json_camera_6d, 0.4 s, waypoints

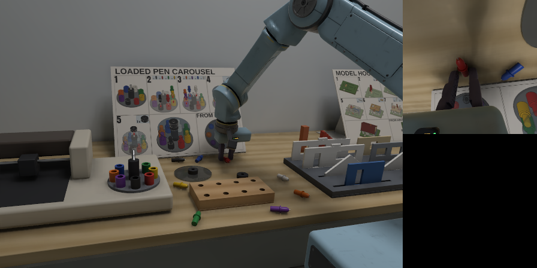R 66 69 971, -8 91 40, -94 6 -33, 21. Camera 358, 4 -96 -29
{"arm": {"position": [0.066, 0.069, 0.971], "rotation": [0.324, 0.406, -0.855, -0.943, 0.062, -0.328], "gripper": 0.021}}

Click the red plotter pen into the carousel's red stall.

{"arm": {"position": [0.068, 0.070, 0.972], "rotation": [0.323, 0.407, -0.854, -0.943, 0.061, -0.327], "gripper": 0.021}}
